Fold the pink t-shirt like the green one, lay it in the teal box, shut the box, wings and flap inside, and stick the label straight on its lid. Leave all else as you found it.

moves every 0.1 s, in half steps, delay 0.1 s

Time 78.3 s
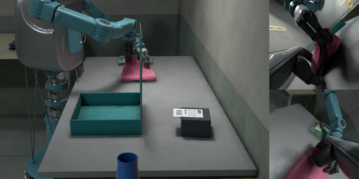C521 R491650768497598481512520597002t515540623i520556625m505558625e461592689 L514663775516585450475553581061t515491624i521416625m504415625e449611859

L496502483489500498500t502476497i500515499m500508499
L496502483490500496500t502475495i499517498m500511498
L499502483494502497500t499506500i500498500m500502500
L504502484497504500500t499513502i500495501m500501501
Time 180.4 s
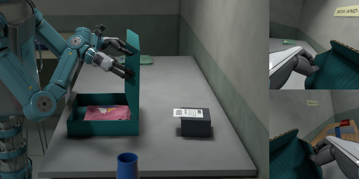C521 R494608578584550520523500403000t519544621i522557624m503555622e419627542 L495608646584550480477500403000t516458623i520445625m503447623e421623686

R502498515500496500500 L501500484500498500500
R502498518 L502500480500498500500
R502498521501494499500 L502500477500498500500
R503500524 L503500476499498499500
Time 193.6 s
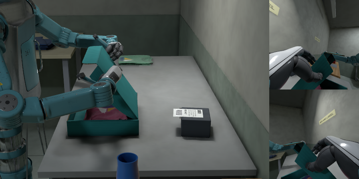C521 R471614580465541584569451553043t515518625i521575625m504576626e406612503 L470614644467541415429549551043t515482624i521424625m504424625e406609727

R475524501502500480500t499501499 L473524497499500480500
R475526501500500479500 L474526498501500482500
R475528501499500480500t499502499 L474526498501500482500t499498500
R476526503501500482500t499502500 L476526497501500482500
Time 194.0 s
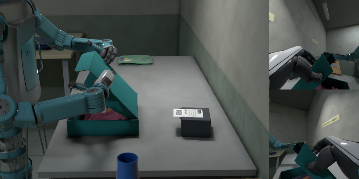C521 R466619580471545584562441553043t515517624i521575625m504576626e400616503 L465619644473545415436559550043t515482624i521424625m504424625e400612728

R482522502501500484500 L481522497499500483500
R487518502499500489500 L486518498499500489500
R493510502500500494500 L493512499500500494500
hold
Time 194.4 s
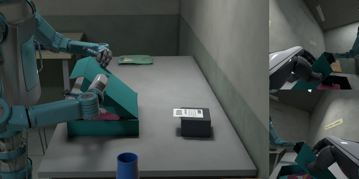C521 R462623580476548584555435553043t515518624i521575625m504576626e396618503 L461624644479548415443565551043t515482624i521424625m504424625e395615727

Rt499502500
hold
R500502500501500499500t500503500
R497506500501500496500 L497506497500500497500
R493512502501500493500 L493512499501500493500
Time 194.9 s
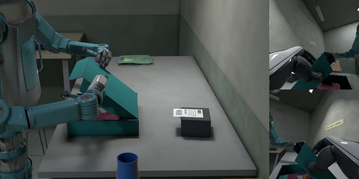C521 R461624580477548584554434553042t515518624i521575625m504576626e395618503 L460624644479548415444566551042t515482624i521424625m504424625e395615727

R487518502501500490500t500502501 L487518499499500489500
R483522501501500487500 L483522498499500486500
R483524501501500484500 L483524498501500484500t500499500e481508497
R485526502501500484500 L483524498499500483500e483508498
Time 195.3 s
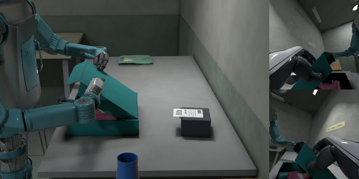C521 R459628580481550584548430553041t515519625i521575625m504576626e392620504 L458628644483550415450570551042t515482624i521424625m504424625e392616726

R485526502501500484500 L484526499499500483500
R485526502501500484500t500501499 L486528498501500484500
R486526501501500484500 L486526498501500484500
R487528502501500484500 L486528498499500486500
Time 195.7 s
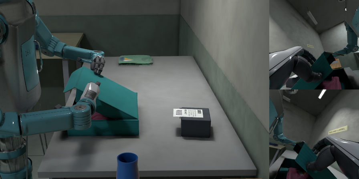C521 R456633580487552585540425552041t515519625i521575625m504576626e389622506 L455633644489552415459575551042t515482624i521424625m504424625e389618726

R487528502501500484500 L489528498499500486500
R487528502501500484500t500501500e488508508 L489528498501500484500t501499500
R490528502499500483500t501501500 L489528498499500483500
R490528502501500484500 L490528499499500486500
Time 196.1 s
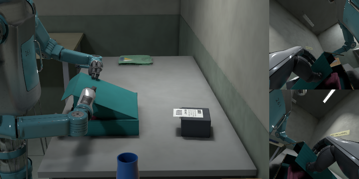C521 R454638580493553585531421552042t515518624i521575625m504576626e386624508 L452639644495553415468579551042t515482624i521424625m504424625e386621723

R493524502501500487500 L493524499499500489500
R496518502500500492500 L494518497501500490500
hold
R499506501t500501500 L499504499
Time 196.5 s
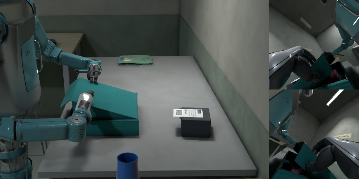C521 R453643580497553585525418552042t515518624i521575625m504576626e384626510 L451643644499553415474582551043t515482624i521424625m504424625e384623721

R499504501501500499500
R499502501
Lt501498500
Ri500501500 Lt501499500
R500500500 L500500500
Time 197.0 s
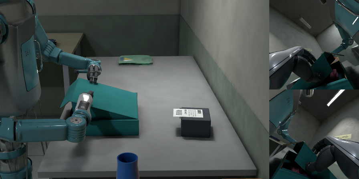C521 R452643580497553585524418552042t515518624i521575625m504576626e384626510 L451643644499553415474582552043t515482624i521424625m504424625e384623721

R501500496t500500501 L499498504t502499500
R500498492 L500498508
R499496489m500501500 L501496511m500499500
R499496489 L501494511t501499500
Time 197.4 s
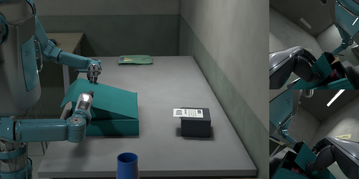C521 R452642578497553585524418552043t515518625i521576625m504576626e384626510 L451643645499553415474582551043t515482624i521424625m504424625e384623721

R499496489t500500499i500501500 L499494513t501500500i500499500
R501496487 L501496514t500501500
R501494487 L501496514t499501500
R501496490t500499500 L501496511
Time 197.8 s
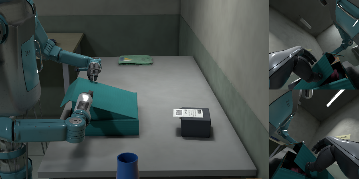C521 R453641576497553585524418552044t515518624i521576625m504577626e383625509 L451642648499553415474582551044t516482624i521424625m504424625e383622723

R500498494 L500498508
R500498497
hold
hold
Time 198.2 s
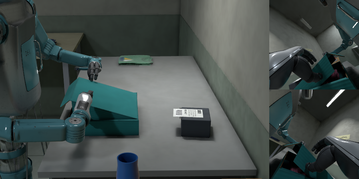C521 R452641575497553585524418552045t515517624i521577625m504577626e383625508 L451641650499553415474582551044t515482624i521423625m504424625e383622723

hold
R497498494502504504500 L507492504504500498500t500501500
R492496485503510508500 L513484509508500497500m500499500
R486492479506516514500 L522474512515502495500
R481490477508518518500 L529470513521502495500i500499500e531466528
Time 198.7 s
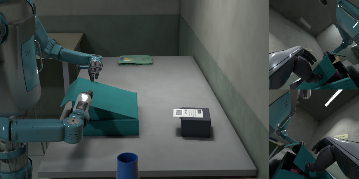C521 R452640573499552585528418550045t515517624i521577625m504577626e381624507 L453640651500556417475580554045t515483624i521423625m504423625e384620725

R479490478507520520500 L534472510522500496500e537464525
R479490481507522520500i500499500 L537476507522500496500t500501500
R478490485509522519500e443482488 L540480504522502493500
R476488491509520519500t500501500m500499500 L541486500522502493500
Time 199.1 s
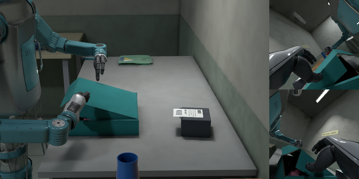C521 R448638569505548588546421540045t515517624i521577625m504577626e369621504 L460634653501568427478572566046t515483624i521423625m504423625e391614729

R473488497508520518500 L544494494524502495500
R469488501508520518500e437490513 L549496488527502495500
R466488504508518515500t500501500i500499500m500499500 L553496478527502495500
R466488507508518515500i499500500 L555496469525500493500
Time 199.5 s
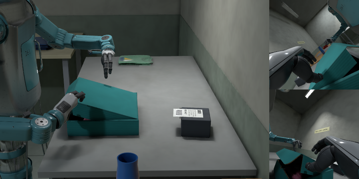C521 R442635568512543589562427527043t515518624i521576625m504576626e356618504 L469633652503580440482559579046t515484624i521423625m504423625e402610729

R469490510508518518500t500504500i500497500m500498500 L558498463525500493500
R472490513508518518500t500502500i500499500 L556498462527502495500
R479492514508518515500t500504499i500497499m500498499 L553498462527502495500
R487496515505516513500t500501500i500499500m500499500 L551498462525502493500
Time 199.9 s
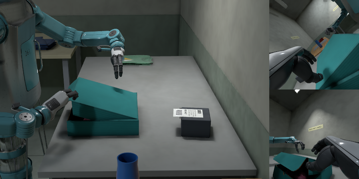C521 R436632570519541590574434514039t515520624i521574625m504574626e344614507 L482633646506590456486544589046t515484624i521423625m504423625e416607722

R491498522503510508500t500499500 L549502461522500493500
R494498527503506506500t500499500i500501500 L550508459520500493500
R496498534502504504500t500499500 L549514458518502495500
R495498538502504504500 L546520455518502495500
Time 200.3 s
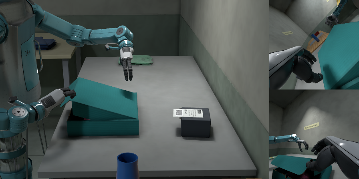C521 R434632574524539589579439506038t515521624i521573625m504573626e339613510 L493634638509596472488529595046t515484624i521423625m504423625e429603712

R496498540i500500501 L543524456518500495500
R496500543501504501500t500501501i500499501e506508505 L541528458518500495500
R498500541502504504500t500503500i500499500m500498499e506508505 L535530464518500495500
R498500541t500501500m500499500e506512508 L528534469515500495500
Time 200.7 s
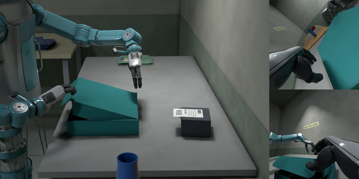C521 R433631583525539589581441503038t515520624i521573626m504573626e339615512 L502639629512598485490516598046t515484624i521423625m504423625e438600698

R496500543e509514508 L524542473510500495500
R498502544i500499500e515516508 L520552478
R502502540e516516506 L515558484
R506504529e516516506 L508556488
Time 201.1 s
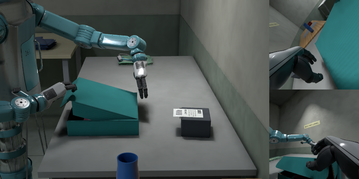C521 R433632592526539589582442502036t515522624i521572625m504572626e341617514 L508648623514599493491509599046t515484624i521423625m504423625e441599687

R508508515e513512504 L498544493
R509510505e509508502 L489528498
Re504504501 L489512501
L494504500
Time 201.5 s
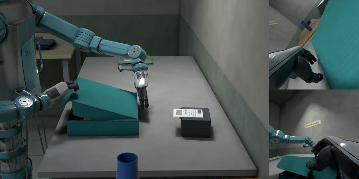C521 R434633596525539589582442502035t515522624i521572625m504572626e344620515 L508658622514599493491509599046t515484624i521423625m504423625e440602683

hold
hold
R500500506 L500500497
R502500510 L500500494
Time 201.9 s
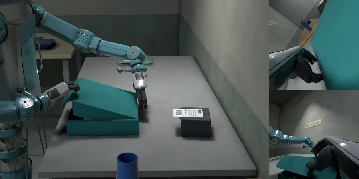C521 R434633596525539589582442502035t515522624i521572625m504572626e344620515 L507658622515599493491509599046t515484624i521423625m504423625e440603684

R502502515 L498500490
R504502517 L497498489
R504502517 L497498489
R505504513 L497500492
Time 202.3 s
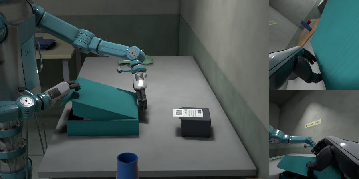C521 R435634599525539589582442502035t515521624i521572625m504572626e345622516 L507658620515599493490509599046t515484624i521423625m504423625e440603683

R506506508
R507506504 L500500497
R510510501
R511512499
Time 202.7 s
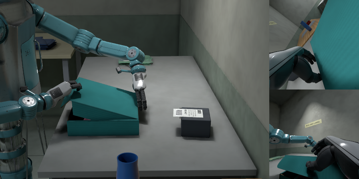C521 R436634601525539589582442502035t516521624i521572625m504572626e347623517 L506658619515599493491509599046t515484624i521423625m504423625e440603682

R513512501500502500500t498500500
R513510501
R516508501t497500500
R517508499t497501500
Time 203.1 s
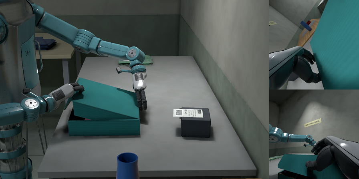C521 R438637601526539589582443501036t517521625i521572625m504572626e348625518 L506658619515599493491509599046t515484624i521423625m504423625e440603682

R514506499t496502500
R511504499
Rt496504499
Rt496505499
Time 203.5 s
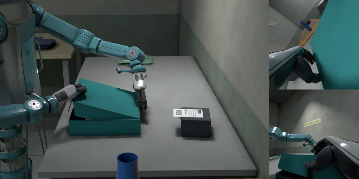C521 R441638601526538589582443501038t517519625i521572625m504572626e351626518 L507658619515599493491509599047t514484624i521423625m504423625e440603682

Rt495505499 Lt502500500
Rt495506499
Rm500499499
Rt495506499 Li500499500
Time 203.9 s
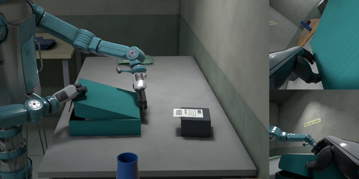C521 R441638601526539589582443501038t516519625i521572625m504572626e351626518 L507658619515599493490509599047t514484624i521423625m504423625e440603682

hold
R504502501t496506499
R508502500t496506499 Lt503500500
R511504499m500499500 Li501499500
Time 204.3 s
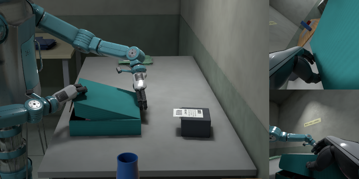C521 R441638601526539589582443501037t515520625i521572625m504572625e351626518 L507658619515599493490509599047t514484624i521423625m504423625e440603682

R511506499t497507498
R510508501
R508512500
R506514500t498505499m499500500
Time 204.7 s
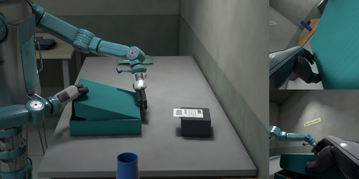C521 R442639601526538589582443501037t515520624i521572625m504572625e352627519 L507658619515599493490509599047t515484624i521422625m504423625e440603682

R503516500t500506500i500497500m500499500
R501516499t501511499i500494499m500497500 Lt503500501
R501514499t501516497i500492498m500495499
R501510501t500513498i500495499e500502503
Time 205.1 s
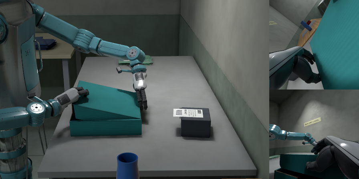C521 R442641601526539589582442501036t515520624i521569625m505573625e351628521 L507658619515599493490509599047t515484624i521422625m504423625e440603682

Rt500509498i499500500m499496499 Lt504499500
Rt500506499i500504501m499496499
R504504501t499504499i500504501m499497499
Rt499503500i500504501 Lt503498500i501499501
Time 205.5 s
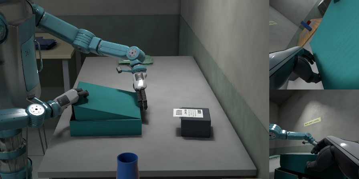C521 R442642601526538589581442501034t516521624i521566624m505574625e350628522 L507658619515599493490509599047t515485625i521422625m504423625e440603682

hold
Rt500506499i500501500
Rt500509499i500499500
Rt500510499i500498500
